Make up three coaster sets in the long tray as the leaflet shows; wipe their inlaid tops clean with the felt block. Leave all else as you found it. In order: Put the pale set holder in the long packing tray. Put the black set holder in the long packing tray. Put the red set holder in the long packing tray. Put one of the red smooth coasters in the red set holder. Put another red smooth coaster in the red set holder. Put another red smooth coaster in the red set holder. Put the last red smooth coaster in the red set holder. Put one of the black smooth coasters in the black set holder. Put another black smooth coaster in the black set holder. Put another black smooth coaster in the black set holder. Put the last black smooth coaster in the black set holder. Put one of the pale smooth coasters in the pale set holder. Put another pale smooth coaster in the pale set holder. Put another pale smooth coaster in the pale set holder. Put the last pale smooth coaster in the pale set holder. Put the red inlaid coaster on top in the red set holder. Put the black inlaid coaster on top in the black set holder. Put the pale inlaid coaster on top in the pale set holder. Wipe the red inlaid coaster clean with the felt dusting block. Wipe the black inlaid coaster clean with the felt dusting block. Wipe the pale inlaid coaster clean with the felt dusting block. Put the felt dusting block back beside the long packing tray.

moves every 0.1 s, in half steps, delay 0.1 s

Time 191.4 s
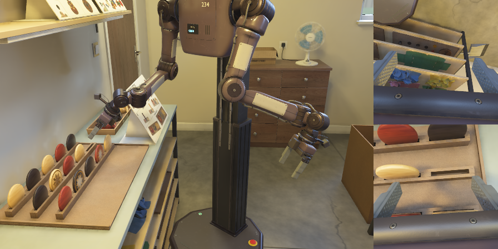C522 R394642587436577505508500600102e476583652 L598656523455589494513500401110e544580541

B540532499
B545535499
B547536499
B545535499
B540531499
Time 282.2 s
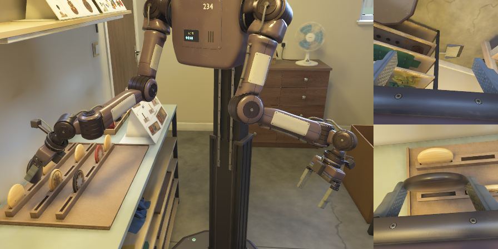C522 R373633485436577505509500600086e460578546 L604657479456589488526500403110e549580489

hold
hold
B494496498
B485489494
B474482490
B465476486
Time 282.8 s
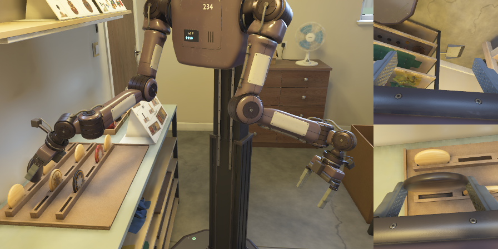C522 R373633489436577507510500600086e460578550 L604657481456589489525501403110e549580493

B457470483
B452467482
B449465481
B450466481
B453468481
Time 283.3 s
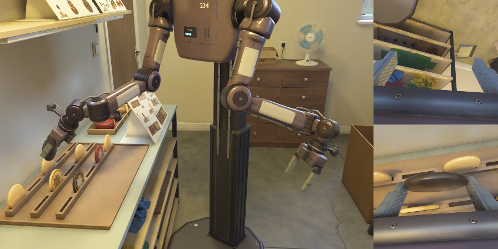C522 R369633530437577510516500599086e461578584 L600657507455589491519500402110e545580521

B458471483
B464475486
B473481490
B483488493
hold
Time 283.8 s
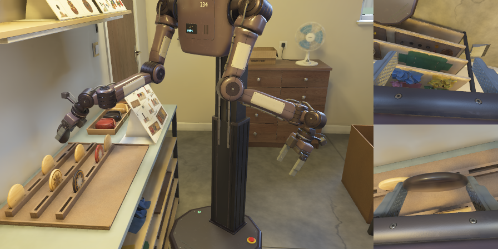C522 R369633567437577513522501598086e463578614 L597656530455589494513500401110e543580547

hold
hold
hold
hold
hold
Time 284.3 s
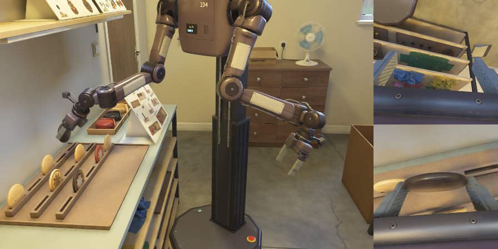C522 R369633567438577514522500597086e463578616 L597657530455589495513501401110e543580548

hold
hold
hold
hold
R495498513502496498500
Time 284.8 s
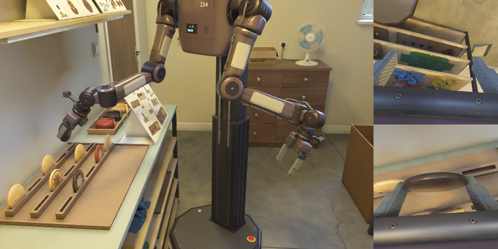C522 R369633569437577514522500597086e463578617 L597657531455589494513500401110e543580549

R484498530503492495500
R470500552506486490500
R460502570509478486500
R459502585511472483500
R469502593513470483500
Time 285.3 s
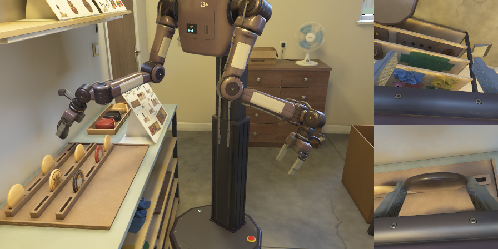C522 R363633578442580512511494599086e461580624 L597657531455589494513500401110e543580548

R484500594515470482500
R498500591515470482500
R507502589514470480500
R516506589514472480500
R523510587512472481500
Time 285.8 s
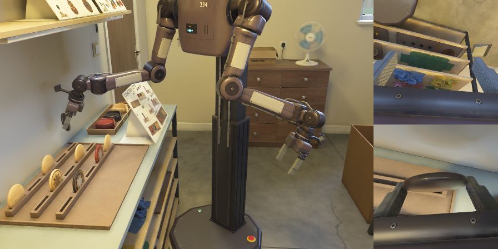C522 R358634603454588507480481596086e463582639 L597657531455589494513500401110e543580549

R530512588512470481500
R534514589515470482500
R536516588515470482500
R535516586514470480500
R535516586514470480500
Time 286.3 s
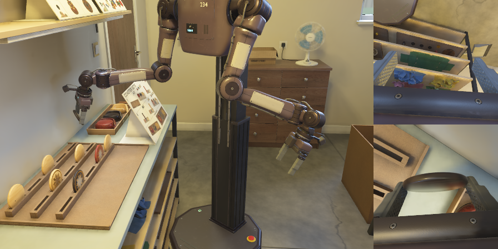C522 R366638628468594508450476583086e470584648 L597657531455589494513500401110e543580549

R536518588514472480500
R536516588514472480500
R534514589514470480500
R534514589515470482500
R532514589513470483500
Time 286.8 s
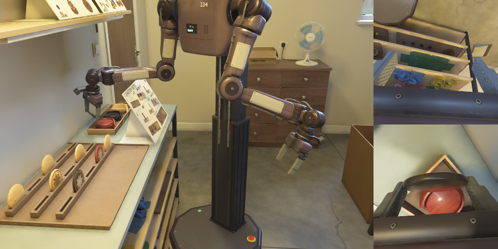C522 R375642652483597515424478561086e474584654 L597657531455589494513500401110e543580549

R530514590514470480500
R526510589514470480500
R524510591514470480500
R520510592515470482500
R520510590515470482500
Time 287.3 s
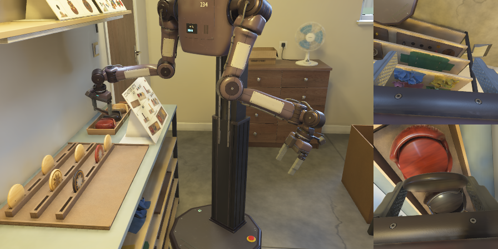C522 R382646677495597524407487534086e474582663 L597657531455589494513500401110e543580549

R517508584513472483500
R513506577511476485500
R510502555508482490500
R507500533505490493500
R505500515503496497500
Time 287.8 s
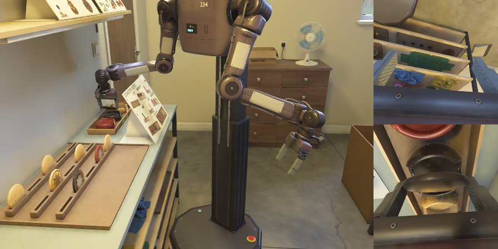C522 R385649698502594535400499509086e472578673 L597656531455589494513500401110e543580549

hold
R503498497500500500500
hold
R502500502
R505512515
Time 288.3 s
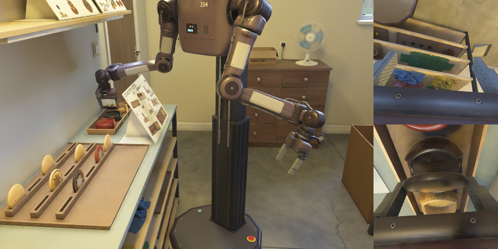C522 R386649700503593536400500507086e471577674 L597657531455589494513500401110e543580549

R506526527
R504542528
R503548522
R503534512
R505520505500498500510
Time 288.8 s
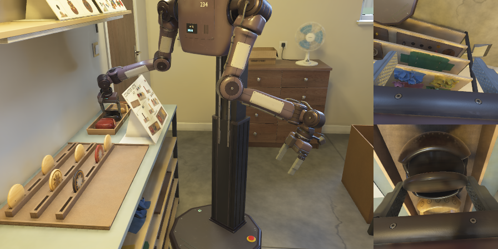C522 R386658706503593536400500508087e468576676 L597657531455589494513500401110e543580549

R505512503498500500509
hold
hold
hold
hold
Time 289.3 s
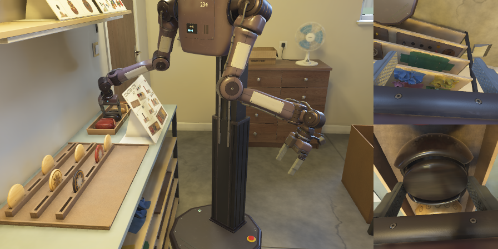C522 R386661706503593536400500507095e467575676 L597657531455589494513500401110e543580549

hold
hold
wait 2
R503498497
hold
hold
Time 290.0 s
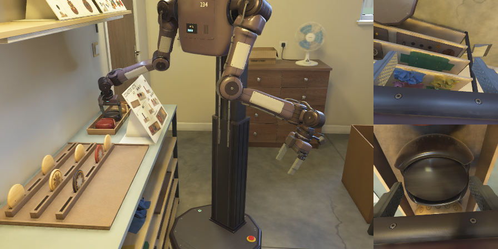C522 R386661706503593535400500507096e467576676 L597657531455589494513500401110e543580549

hold
R504484499
R503470497500500502506
R507460478497506505500
R510456455492516510500
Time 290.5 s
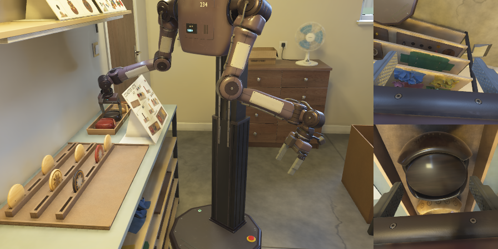C522 R387657705502594535400499508096e469576676 L597657531455589494513500401110e543580549

R514466433487524515500
R517482420485528518500
R512488413485530518500
R505488411483530518500
R494486407483528518500
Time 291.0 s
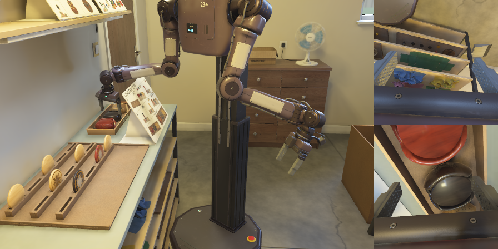C522 R390650685495597523406487533102e480582666 L597657531455589494513500401110e543580549

R485484405483528518500
R474482403484530520500
R466482401486530520500
R457480399485528518500
R454478402483528518500e478504466
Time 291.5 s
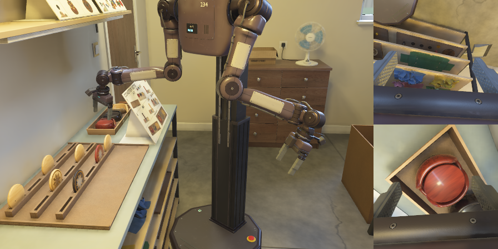C522 R383646657482598512423479560102e483585655 L597657531455589494513500401110e543580549

R450476403483528518500e474502467
R448478403485526518500e468500474
R448480403485526518500e464498475
R450482405485528518500e463498473
R454488404485528518500
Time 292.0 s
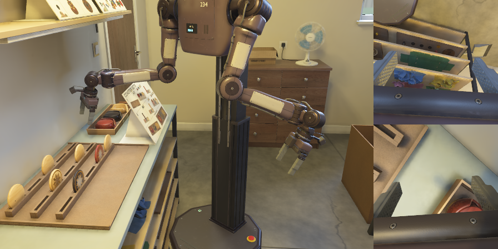C522 R369640630468595504445478581102e476585647 L597657531455589494513500401110e543580549

R464498403486528520500
R480502408484528520500
R499500414484528520500
R528500422484528520500
R555504433484528520500
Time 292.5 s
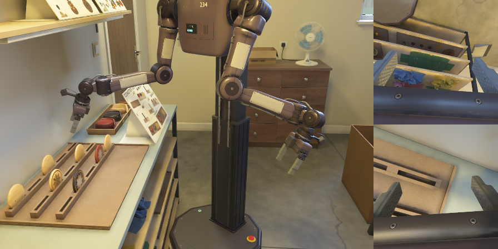C522 R363640604453588502473484595102e470584638 L597657531455589494513500401110e543580549

R581504449485526518500
R599502464487524515500
R606504479490520512500
R606504489492516510500
R605502495493514508500e568492530
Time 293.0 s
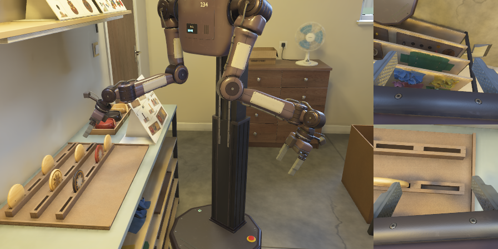C522 R388641593441581504497494600102e489585638 L597657531455589494513500401110e543580549

R607504501493512508500e560490540
R597504503495510507500e545490545
R587504503495508505500e534490535
R560502503497506503500e518494527
R537502502498504502500e499498523
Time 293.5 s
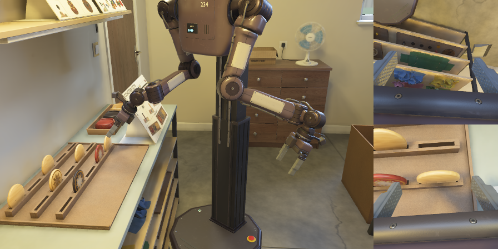C522 R415642593436577505508499600102e504583648 L597657531455589494513500401110e543580549

R515502503e493500514
hold
hold
hold
hold
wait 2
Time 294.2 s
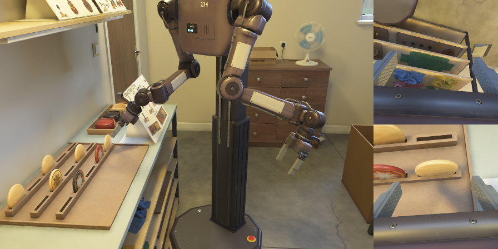C522 R418642593436576506509500600102e504582651 L597657531455589494513500401110e543580549

R499500504
hold
R499500504
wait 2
R494510501
R484524503
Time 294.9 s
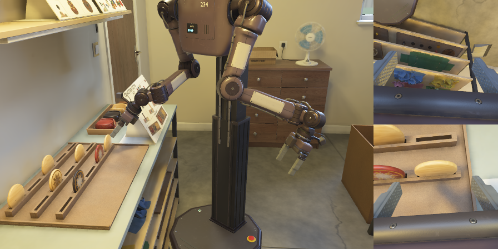C522 R417642594436576506509500600102e504582651 L597657531455589494513500401110e543580549

R472546504
R462562506
R462560506
R466548505
R479530505
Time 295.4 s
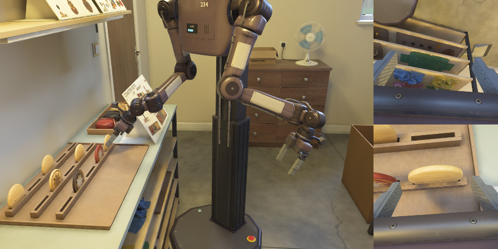C522 R409655594436576506509499600102e499584649 L597657531455589494513500401110e543580549

R491514504498500498460
R497504503498500500460
R498502502500500500460
hold
R500500500500500500460
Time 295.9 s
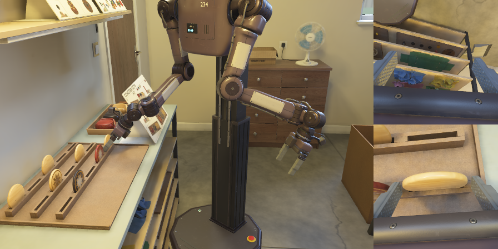C522 R406660595436577506509500600095e496584648 L597657531455589494513500401110e543580549

R500498502500500500490
R502498502500500500490
R500500502500500500490
R500500502
hold
hold
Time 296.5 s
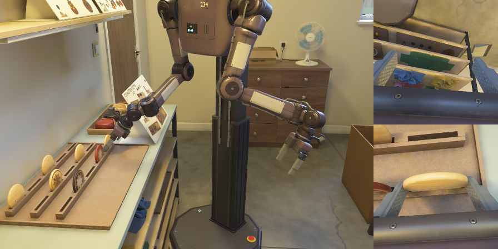C522 R406660595436577506509500600086e496584647 L597657531455589494513500401110e543580549

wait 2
R500488502
R500472502
R502448502
R500428502
R493410506500498500500e495500515
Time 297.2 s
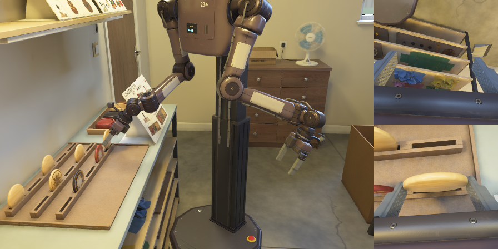C522 R406652594436577506509500600086e497584649 L597657531455589494513500401110e543580549

R480404511502496498500e480502513
R450428523507492492500
R420458536510488490500
R406482547512484487500
R408496555513482485500
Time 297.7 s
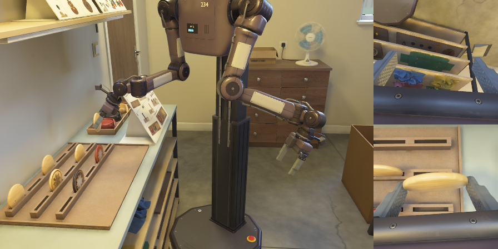C522 R393633600441580505501494600086e490585652 L597657531455589494513500401110e543580549

R419502567515480482500
R431506579514476480500
R452512587516474480500
R470516588518474480500
R488518593518476480500
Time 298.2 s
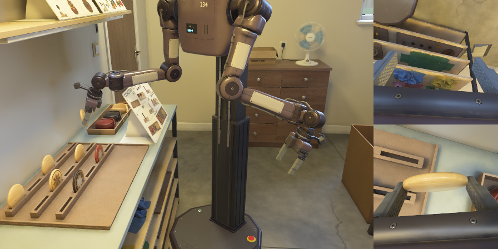C522 R374636620455589507477481595086e481585652 L597657531455589494513500401110e543580549

R501520596518476480500
R516520599518474480500
R526516601518474478500
R533516601518474478500
R533514601518476480500
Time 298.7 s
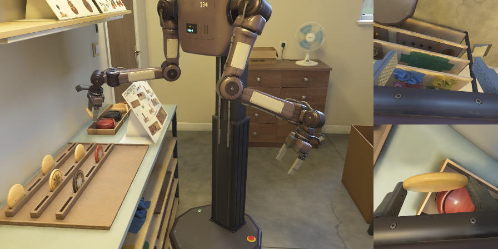C522 R376641647472595514450473582086e481585655 L597657531455589494513500401110e543580549

R535514603520476479500
R535512603520474477500
R533512603518474478500
R531510604518476480500
R531508602518474480500
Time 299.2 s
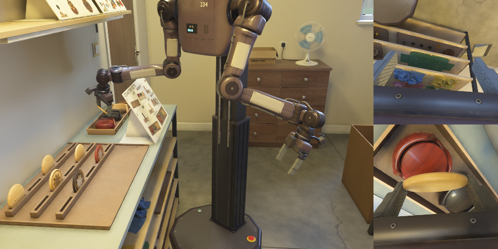C522 R385645676487596526426473562086e482583663 L597657531455589494513500401110e543580549

R526506601518474478500
R522506600518474478500
R516506599518476480500
R512504600520476479500
R507502599520474479500
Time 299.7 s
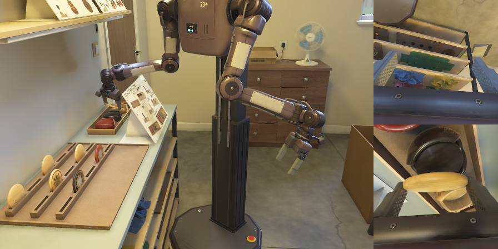C522 R390648704498591540409481537086e479578675 L597657531455589494513500401110e543580549

R501502598518474480500
R498502595516474480500
R496500585516478480500
R497500570513482485500
R497498550510486490500
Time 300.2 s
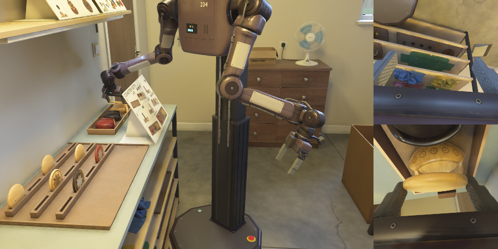C522 R389649729504583555401496513086e470569687 L597656532455589494513500401110e543580549

R500498529507492494500
R501496512
hold
R502496500500500500500
hold
R502498500
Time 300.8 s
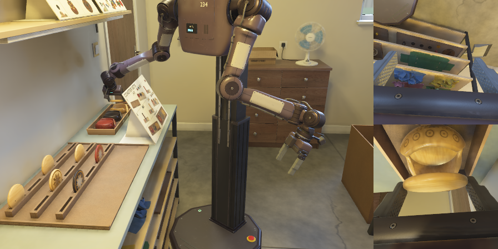C522 R388649735505581559400500508086e466566690 L597657531455589494513500401110e543580549

hold
R503498497
R505498497
hold
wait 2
R502510508500498500500
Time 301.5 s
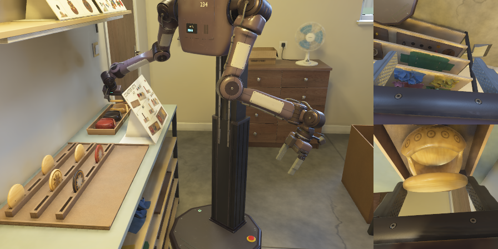C522 R389649735505581559400500508086e466566690 L597657531455589494513500401110e543580549

R504524518
R505542521
R504558520
R503556514
R502540508
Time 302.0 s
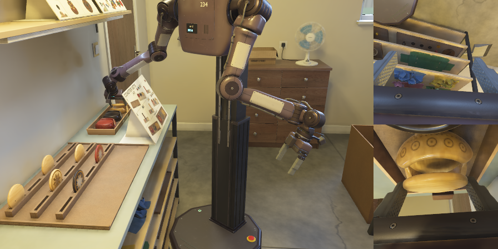C522 R389658739505581559400500507086e460565688 L597657531455589494513500401110e543580549

R503524503
R504512501500498500510
hold
hold
hold
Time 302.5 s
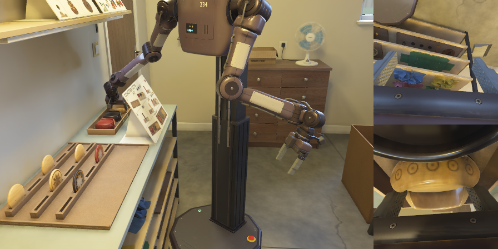C522 R389665740504581559400500506086e455566684 L597657531455589494513500401110e543580549

hold
hold
hold
R502498500
hold
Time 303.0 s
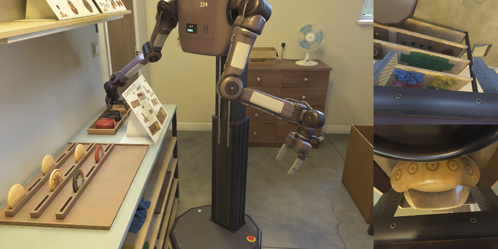C522 R389665740504581559400500506096e455566684 L597657531455589494513500401110e543580549

hold
R502486500
R502470498
R504450491498502502500e548504522
R505434476495506505506
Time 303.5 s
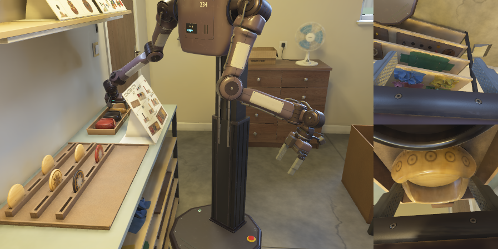C522 R389661739504581559400500506096e457565686 L597657531455589494513500401110e543580549

R504446442490514510500
R502468405485522518500
R500484387484526520500
R495490386482526520500
R491490385482524520500
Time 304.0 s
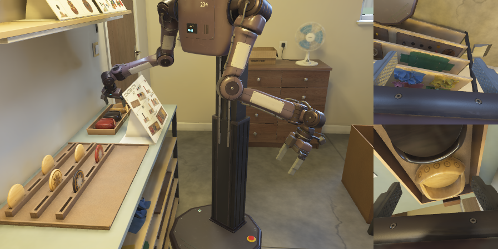C522 R389651718501588548404488524102e472572684 L597657531455589494513500401110e543580549

R489490386482524520500
R485490387482524520500
R481490387484524520500
R476488391484524520500
R472486392482524520500
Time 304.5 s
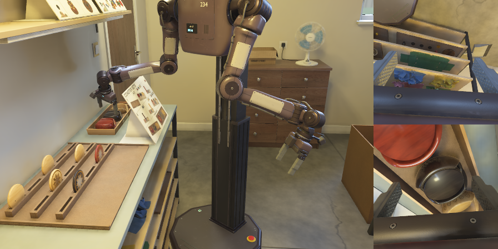C522 R385648686493594534416476548102e477579671 L597657531455589494513500401110e543580549

R468484392482524520500
R466484395484524520500
R465482395484522520500
R465482395484522520500
R462480394484522520500
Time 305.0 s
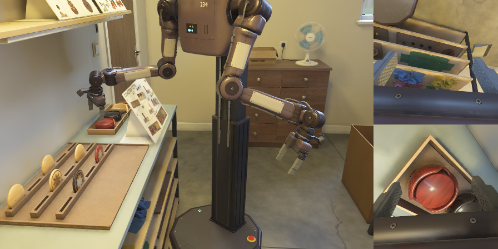C522 R375644656481596521434471570102e475583661 L597657531455589494513500401110e543580549

R463480396483522518500
R463482398483522518500
R465482395482524520500
R470488394482524520500
R476494391482524520500
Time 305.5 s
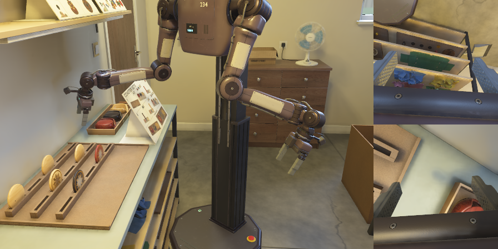C522 R365640627467594512458474587102e468583652 L597657531455589494513500401110e543580549

R486498392482524522500
R499502392482524522500e492500457
R516504394484524520500
R530502395484522520500
R546504404484522520500
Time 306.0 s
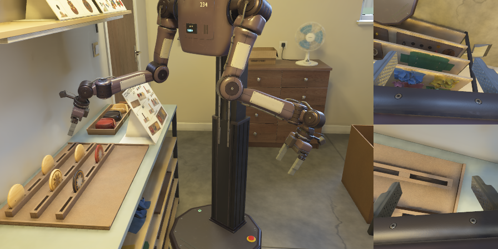C522 R364640597451587507484483597102e465583641 L597657531455589494513500401110e543580549

R561506413485520518500
R571504421487518515500
R579504429487516515500
R577504440488514513500
R570502454492512510500
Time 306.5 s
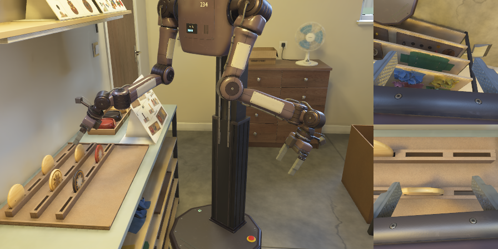C522 R383642574439579505503496600102e472584633 L597657531455589494513500401110e543580549

R550500468495508507500
R529502483497504505500
R513502493
hold
hold
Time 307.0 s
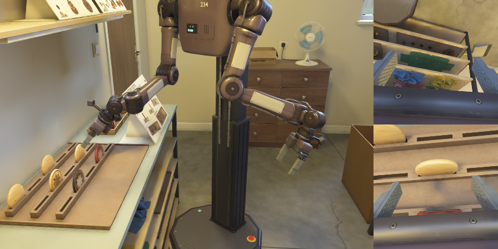C522 R393642567436576506509500600102e478584628 L597657531455589494513500401110e543580549

hold
hold
hold
R499498504
R497498505
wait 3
